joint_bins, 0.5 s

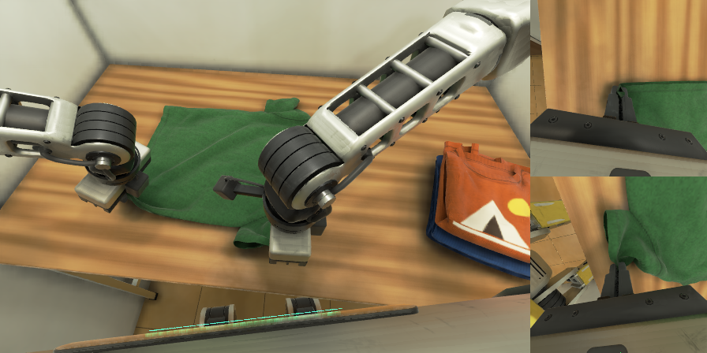R joints 94 20 -113 135 -102 72 36, 231 -52 854, -2 0 -100, 98 -17 -2, 3. L joints 97 44 -123 125 -114 85 150, 360 243 836, 15 38 -92, 90 -43 -3, 3. Torso joints 389. Base. Head -6 57. Camera 109 -7 1248, 54 -5 -84, -10 -99 0

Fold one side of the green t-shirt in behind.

157 136 156 126 165 145 119 0 130 131 143 126 135 138 122 0 125 128 128 128 128 128
